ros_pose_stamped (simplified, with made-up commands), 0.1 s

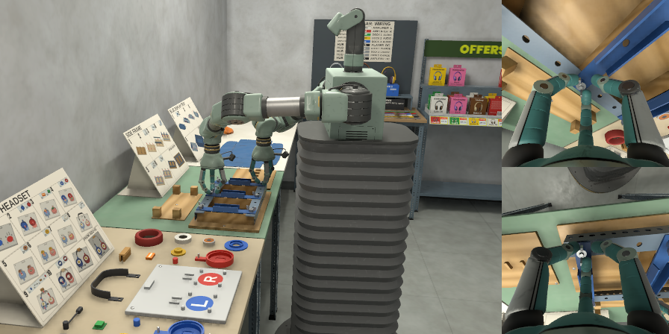R 329 -189 66, -1 0 -100, 65 76 0, 22, tips 0 -19 147, 16 9 147, -15 10 146. L 517 -60 66, 0 0 -100, -93 37 0, 22, tips 0 19 147, 17 -9 147, -17 -8 147. Base. Camera 276 1729 702, 5 -96 -29, -100 -6 1
right_pose: {position: {x: 0.3290, y: -0.1894, z: 0.0657}, orientation: {x: -0.349, y: -0.937, z: -0.001, w: 0.003}}
right_gripper: {position: 0.0215}
right_thumb: {thumb_x: 0.0000, thumb_y: -0.0189, thumb_z: 0.1466}
right_index: {index_x: 0.0163, index_y: 0.0095, index_z: 0.1469}
right_middle: {middle_x: -0.0152, middle_y: 0.0104, middle_z: 0.1465}
left_pose: {position: {x: 0.5175, y: -0.0602, z: 0.0663}, orientation: {x: 0.562, y: -0.827, z: 0.001, w: 0.001}}
left_gripper: {position: 0.0219}
left_thumb: {thumb_x: 0.0000, thumb_y: 0.0191, thumb_z: 0.1468}
left_index: {index_x: 0.0169, index_y: -0.0093, index_z: 0.1466}
left_middle: {middle_x: -0.0168, middle_y: -0.0077, middle_z: 0.1468}
base: {forward: 0.0000, left: 0.0000, turn_left: 0.000}

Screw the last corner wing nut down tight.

right_pose: {position: {x: 0.3288, y: -0.1899, z: 0.0658}, orientation: {x: -0.347, y: -0.938, z: -0.002, w: 0.003}}
right_gripper: {position: 0.0213}
right_thumb: {thumb_x: 0.0000, thumb_y: -0.0190, thumb_z: 0.1460}
right_index: {index_x: 0.0166, index_y: 0.0094, index_z: 0.1461}
right_middle: {middle_x: -0.0170, middle_y: 0.0064, middle_z: 0.1462}
left_pose: {position: {x: 0.5173, y: -0.0607, z: 0.0664}, orientation: {x: 0.562, y: -0.827, z: 0.001, w: 0.001}}
left_gripper: {position: 0.0199}
left_thumb: {thumb_x: 0.0000, thumb_y: 0.0189, thumb_z: 0.1467}
left_index: {index_x: 0.0149, index_y: -0.0065, index_z: 0.1459}
left_middle: {middle_x: -0.0138, middle_y: -0.0117, middle_z: 0.1458}
